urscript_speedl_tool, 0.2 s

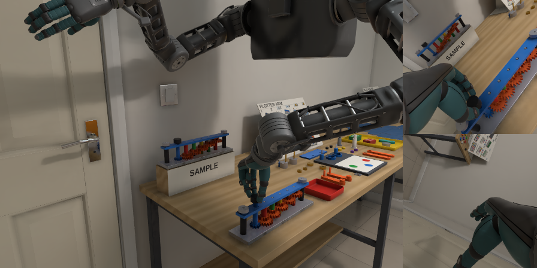R -322 -84 663, -87 44 21, -16 15 -97, 96, tips 15 -12 123, 21 106 124, 4 106 125, -13 107 122. L 140 341 704, 0 100 0, 35 0 -94, 23, tips 16 -26 124, 24 -65 126, 7 -63 125, -10 -43 56. Base. Camera 451, 0 23 97, 100 2 0

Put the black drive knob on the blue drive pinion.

speedl(in_tool([0.000, 0.000, 0.000, 0.00, 0.00, 0.00]), a=5) # right
rq_move(0) # right
set_thumb([0.000, 0.000, 0.000]) # right
set_index([0.000, 0.000, 0.000]) # right
set_middle([0.000, 0.000, 0.000]) # right
set_ring([0.000, 0.000, 0.000]) # right
speedl(in_tool([0.001, 0.000, 0.014, 0.00, 0.00, 0.00]), a=5) # left
rq_move(234) # left
set_thumb([0.000, 0.000, 0.000]) # left
set_index([0.000, 0.000, 0.000]) # left
set_middle([0.000, 0.000, 0.000]) # left
set_ring([0.000, 0.000, 0.000]) # left
set_base([0.000, 0.000, 0.00])
